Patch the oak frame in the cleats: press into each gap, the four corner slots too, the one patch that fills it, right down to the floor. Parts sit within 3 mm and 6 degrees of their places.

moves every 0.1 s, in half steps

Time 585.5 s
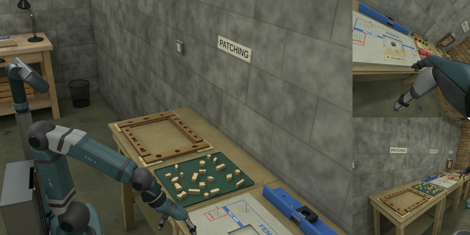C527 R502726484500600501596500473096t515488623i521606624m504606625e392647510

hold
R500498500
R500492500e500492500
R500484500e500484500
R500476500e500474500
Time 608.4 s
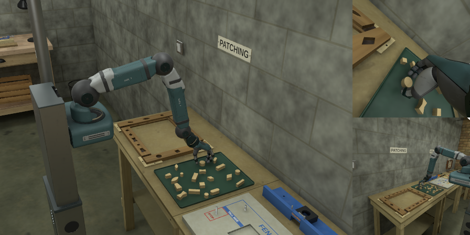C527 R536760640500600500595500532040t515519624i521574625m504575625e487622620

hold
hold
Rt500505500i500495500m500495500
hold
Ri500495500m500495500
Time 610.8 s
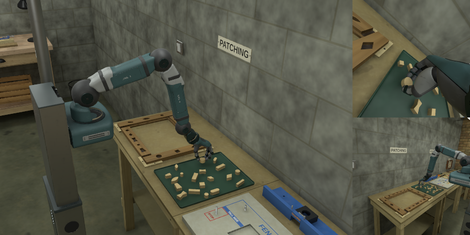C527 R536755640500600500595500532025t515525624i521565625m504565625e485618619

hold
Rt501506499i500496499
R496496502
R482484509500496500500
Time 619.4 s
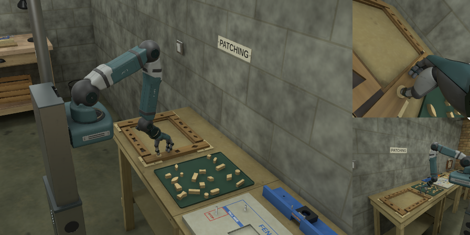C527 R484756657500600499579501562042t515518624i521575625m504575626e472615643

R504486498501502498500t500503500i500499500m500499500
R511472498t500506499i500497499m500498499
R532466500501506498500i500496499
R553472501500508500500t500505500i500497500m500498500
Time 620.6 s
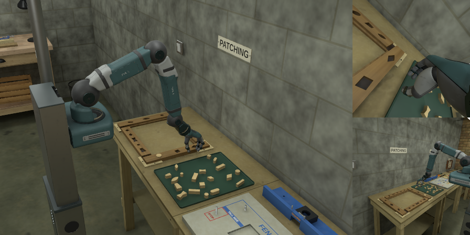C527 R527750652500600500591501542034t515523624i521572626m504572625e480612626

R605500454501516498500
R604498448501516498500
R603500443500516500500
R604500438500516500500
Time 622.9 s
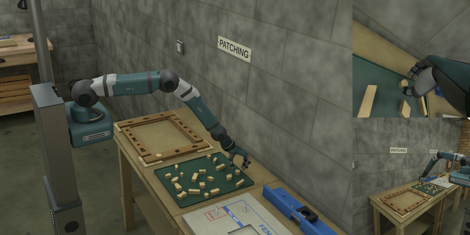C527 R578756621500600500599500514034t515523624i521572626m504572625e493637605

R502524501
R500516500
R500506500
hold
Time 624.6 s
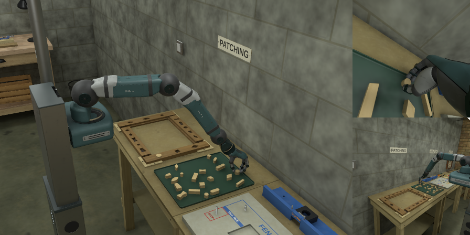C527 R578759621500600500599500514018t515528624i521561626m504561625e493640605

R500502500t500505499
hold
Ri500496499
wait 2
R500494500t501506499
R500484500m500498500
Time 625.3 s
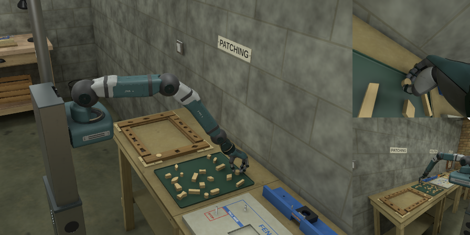C527 R578759621500600500599500514018t515528624i521561625m504561625e493640605

R500474500i500496499m500498499
R500470500t500503499i500497499m500498499
R500480500
Rt499501501i500498501m500497501
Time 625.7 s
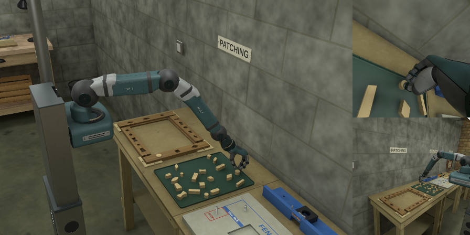C527 R578754621500600500599500514008t516534623i521556624m504559624e493635605

Rm500497501
Rt500502501i500498501m500496501
R500498500t500504500i500495500m500495500
Rt500505500i500495500m500495500
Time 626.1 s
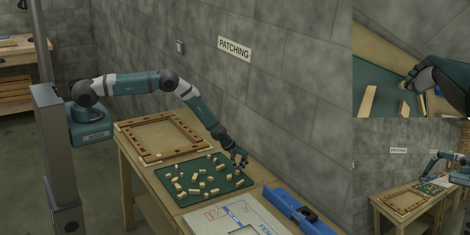C527 R578754621500600500599500514004t515536624i521554626m504555626e493635605

Rt500495500i500504500m500508500
Rt500484500i500519500m500516500
hold
Ri500514500m500512500
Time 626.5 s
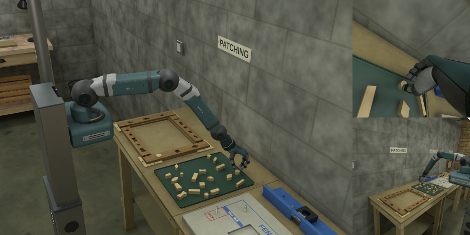C527 R578754621500600500599500514026t515526624i521567626m504566626e493635605

hold
hold
hold
hold
hold
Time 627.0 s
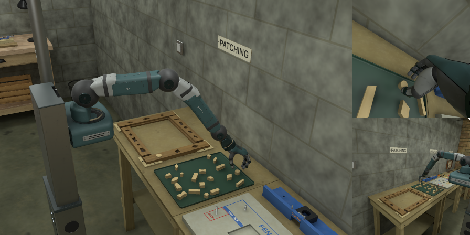C527 R578754621500600500599500514036t515521624i521572626m504572626e493635605

R500496500
R500488500
R498462499
R497438498
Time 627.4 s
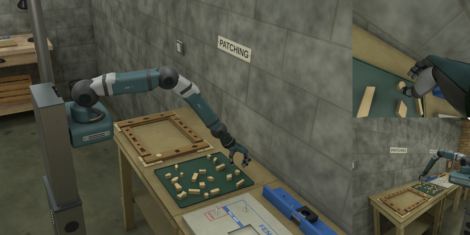C527 R578749621500600500599500514036t515521624i521572626m504572626e492632605

R498434496
R498450496
R500472500
hold
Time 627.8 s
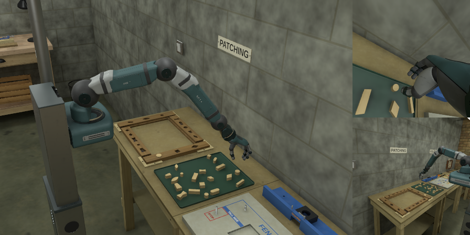C527 R578740620500600500599500514036t515521624i521572626m504572626e490623605

hold
hold
hold
R501520496t500501500
R502540494500502500500
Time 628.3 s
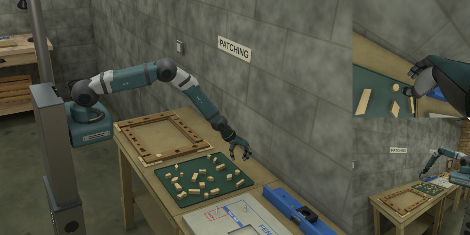C527 R578743620500600500599500514035t515522624i521572626m504572626e491624605

R503552492
R505546493
R501528496
R500510497
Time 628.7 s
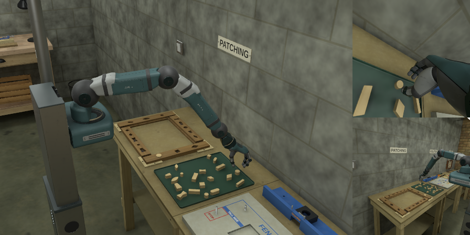C527 R579750619500600500599500513035t515522624i521572626m504572626e492632604

hold
hold
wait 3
R498504506
R498510510500498500500
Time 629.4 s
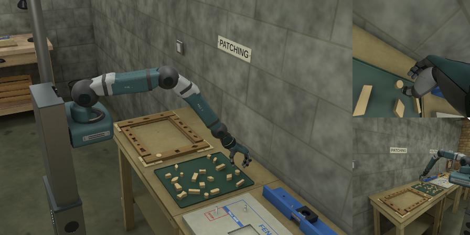C527 R578751619500600500599500513035t515522624i521572626m504572626e492632604

R499522509
R499528504
R499532502
R499532502
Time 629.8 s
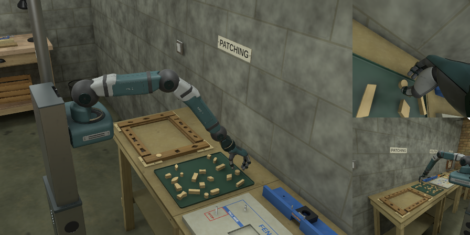C527 R578756620500600500599500514035t515522624i521572626m504572626e493637605

R500524500
R500516500
R500506500
hold
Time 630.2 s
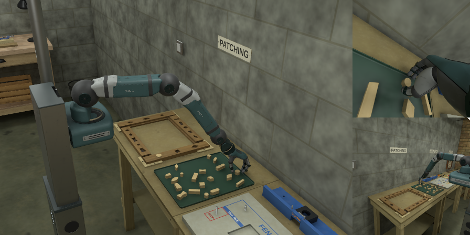C527 R578759620500600500599500514035t515522624i521572626m504572626e493640605

hold
hold
Rt500505500i500494500m500494500
hold
Ri500493500m500494500
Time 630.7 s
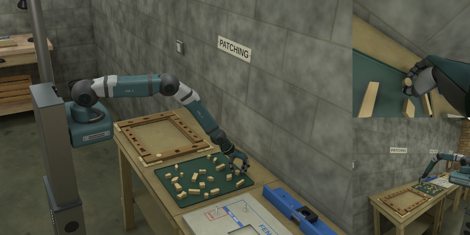C527 R578760621500600500599500514027t515525624i521568626m504568626e493640605

Rt500504500i500493500m500494500
Rt500504500i500493500m500494500
Ri500493499m500494499
Rt500499500i500499499m500494500
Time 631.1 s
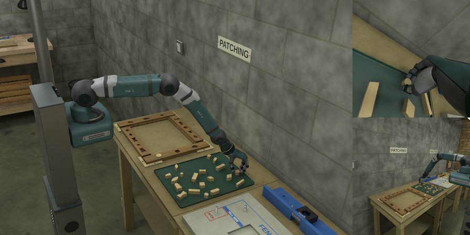C527 R578759621500600500599500514019t515528625i521562626m504562626e493640605

Rt500503500i500496499m500499500
Rt500508498i500495498m500499499
Rt500508498i500495499m500500499
Rt500506498i499496499
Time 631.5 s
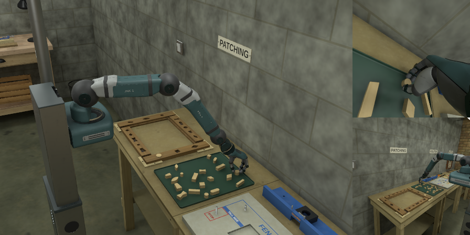C527 R578759621500600500599500514018t515528625i522561626m504561625e493640605

Rt501505499
hold
Ri500496499
hold
hold
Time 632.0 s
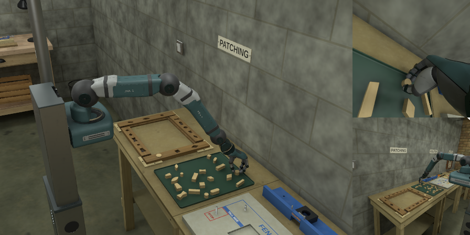C527 R578759621500600500599500514018t515527625i521561626m504561626e493640605

R500494500t501506499
R500484500
R502474501
R500470500t500503499i500497499m500498499
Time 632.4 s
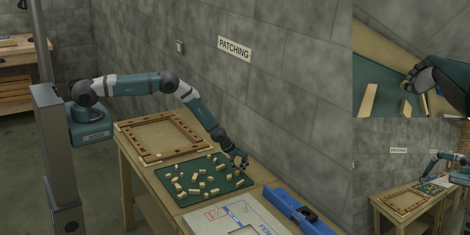C527 R578756621500600500599500514011t516533624i521557625m504560625e493637605

R500480500t500502499i500497499
Rt499502501i500497501m500496500
hold
Ri500497501m500496501
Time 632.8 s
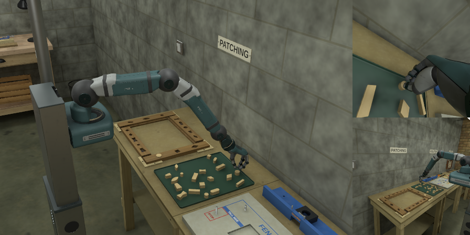C527 R578754621500600500599500514006t515534624i521554626m504556625e493635605

Rt500504500i500496499m500495500
Rt500496500i500504500m500507500
Rt500486500i500516500m500518500
Ri500517500
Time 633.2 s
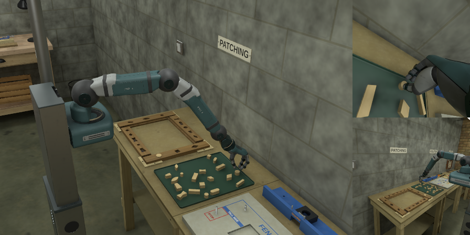C527 R578754621500600500599500514020t515528625i521561626m504566625e493635605

Ri500515500
hold
hold
hold
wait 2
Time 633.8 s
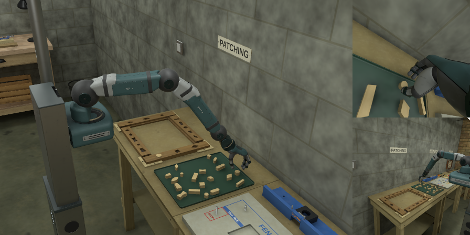C527 R578754621500600500599500514036t515521624i521572626m504573625e493635605

R500496500
R498488499
R498462496
R496438495
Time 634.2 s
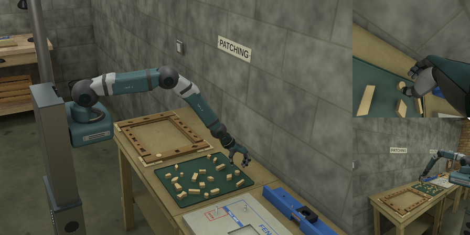C527 R578749620500600500599500514036t515521624i521572626m504573625e492632605

R498434496
R498448499
R500472500
hold
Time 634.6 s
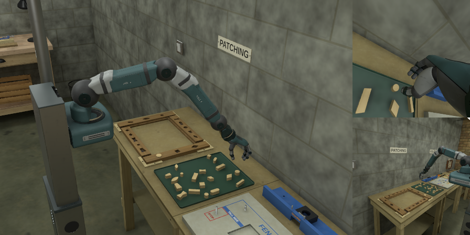C527 R578740620500600500599500514036t515521624i521572626m504573625e490623604

R501498498
hold
hold
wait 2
R501520498500502500500t500504500i500498500m500499500
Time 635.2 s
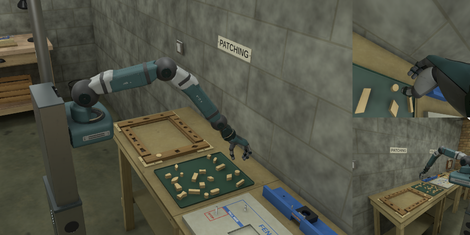C527 R578740620500600500599500514036t515521624i521572626m504573625e490623604

R502540494t500506499i500496499m500498499
R501552491500502500500t500503500i500498500
R501546491t500505499i500497499m500497499
R501530496t500501500i499500500m501500500
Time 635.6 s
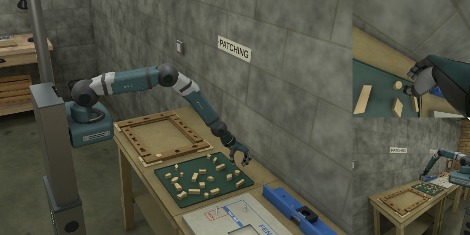C527 R578748619500600500599500513030t515526624i521570625m504571625e492630604

Rt500498500i500500501m500499500
Ri500501501m500500501
hold
hold
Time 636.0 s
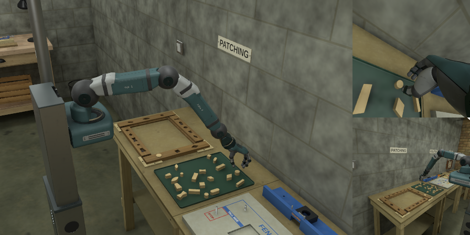C527 R578750618500600500599500513030t515524624i521570626m504570625e492631604

R499504504
R499510509
R499522509500498500500
R498530506
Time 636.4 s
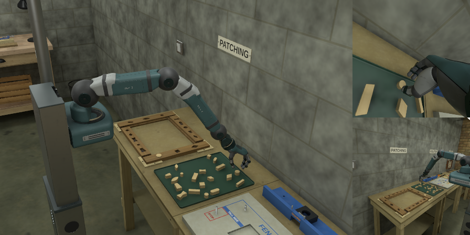C527 R578754620500600500599500513031t515524624i521570626m504570625e492633604

R499534502
R499532502
R500524500
R500516500
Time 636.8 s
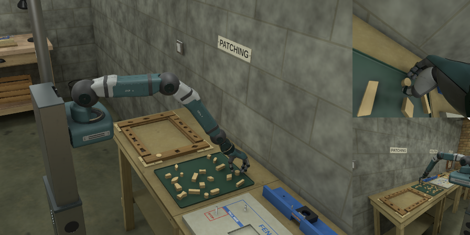C527 R578759620500600500599500513031t515524624i521570626m504570625e493639605

hold
R500502500
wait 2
Rt500504501i500493500m500495500
hold
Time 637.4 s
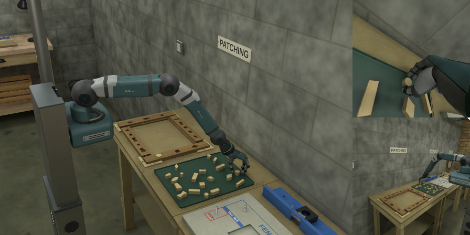C527 R578760620500600500599500513026t515526625i521566626m504568626e493640605

Rt500505500i500493500m500494500
Rt500506500i500493500m500494500
Rt500501500i500498500m500494500
Rm500494500
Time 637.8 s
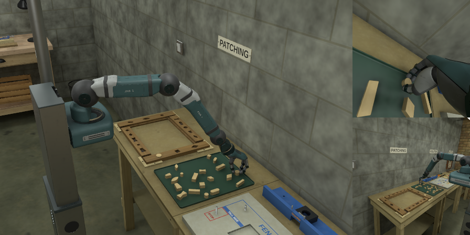C527 R578760620500600500599500513020t515527625i521562627m504562626e493640605

Rt500505498i500494498m500499499
Rt501510498i500492498
Rt500509498i500494499
Rt501507499
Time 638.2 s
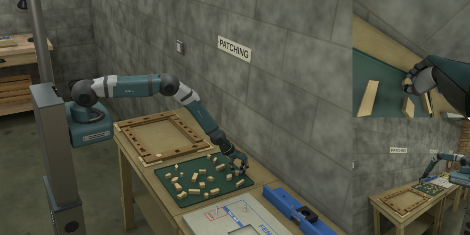C527 R578760620500600500599500513018t515528625i522561626m504562625e493640605

Rm500498500
Ri499494498
hold
hold
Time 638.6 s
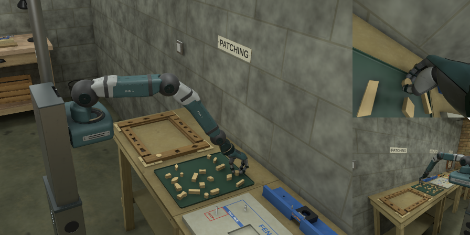C527 R578760620500600500599500513019t515527625i521561626m504561626e493640605

R500494500
R500484500t501508498
R500474500
R500470500
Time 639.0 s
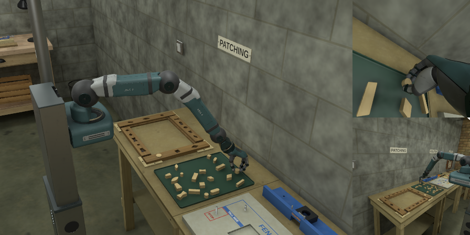C527 R578756620500600500599500513018t515528625i521561626m504561626e493637605

R500480500
hold
hold
R500500500t501508498m500499499
R499496502
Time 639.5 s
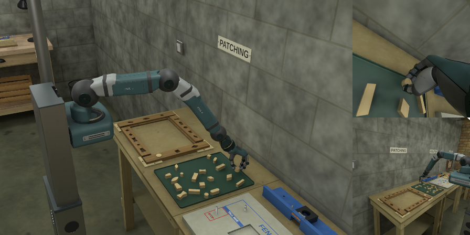C527 R578754620500600500599500513018t515528625i521561626m504561626e493635605

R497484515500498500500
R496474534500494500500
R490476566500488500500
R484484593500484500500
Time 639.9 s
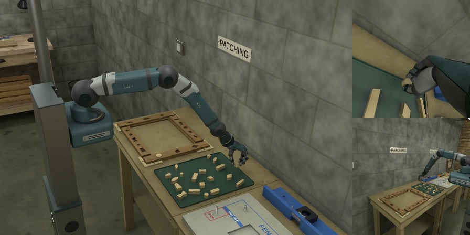C527 R577750627500600500598500517018t515528625i521561626m504561625e492632608

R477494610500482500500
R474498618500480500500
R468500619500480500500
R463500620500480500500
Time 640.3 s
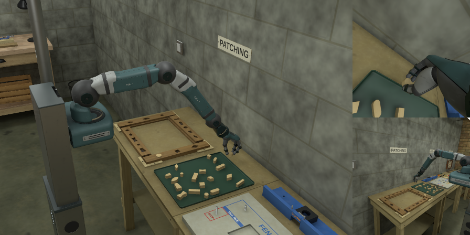C527 R572750650500600500595500531018t515528625i521561626m504561625e489632619

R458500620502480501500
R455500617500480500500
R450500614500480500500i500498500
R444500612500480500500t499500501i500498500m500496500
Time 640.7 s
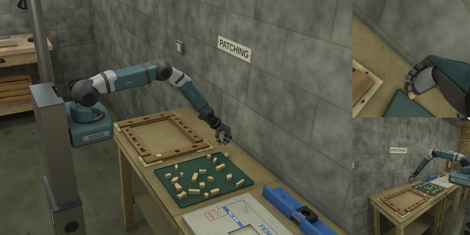C527 R563750673500600500590500544008t516535623i521555625m504560625e484632631

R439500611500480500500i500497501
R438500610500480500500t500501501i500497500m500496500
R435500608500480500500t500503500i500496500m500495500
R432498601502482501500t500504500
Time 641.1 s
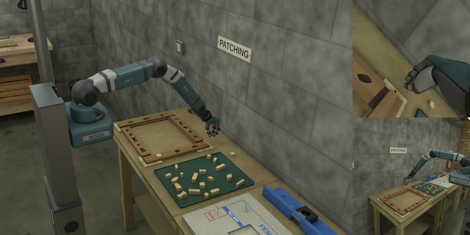C527 R550750695500600500582500557003t515536624i521552625m504555625e478633641

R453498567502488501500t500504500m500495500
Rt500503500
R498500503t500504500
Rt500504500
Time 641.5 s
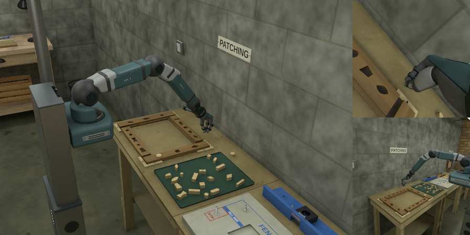C527 R544750703500600500579500561000t515539624i521551625m504551625e475634645

Rt500501500i500498500
Rt500501499
Rt500495500i500504500m500507501
R501500498t500486500i500514501m500516501
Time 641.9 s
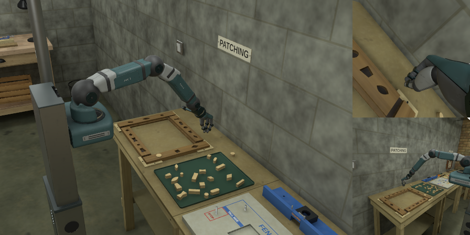C527 R544750704500600500579500561000t515540624i521551626m504551625e475634645

Rt500482500i501521499m500521500
Ri500518499m501514500
Rm500508500
Rm500503500
